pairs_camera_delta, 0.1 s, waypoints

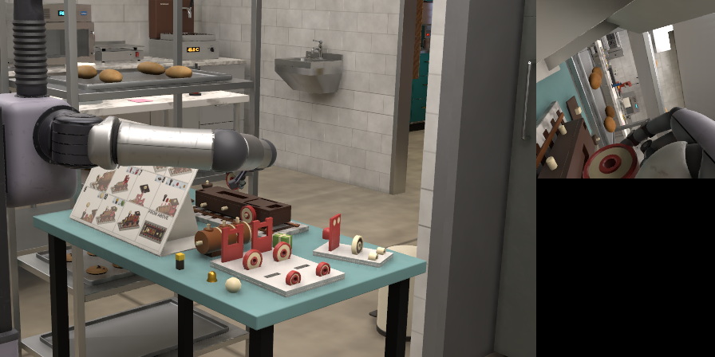R -86 0 2088, -1 63 78, -61 -62 49, 28, tips 13 12 104, 13 67 105, 5 38 53, -8 36 47. Base. Camera 615, 2 -97 -22

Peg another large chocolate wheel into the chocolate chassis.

position x=-16 y=+36 z=+32 rotation rx=-0.4 ry=+0.4 rz=-0.3 grip=-15 thumb thumb_x=+1 thumb_y=+12 thumb_z=-2 index index_x=+1 index_y=-12 index_z=-1 middle middle_x=+0 middle_y=+0 middle_z=+0 ring ring_x=+0 ring_y=-1 ring_z=+1 | base forward=+0 left=+0 turn_left=+0.0
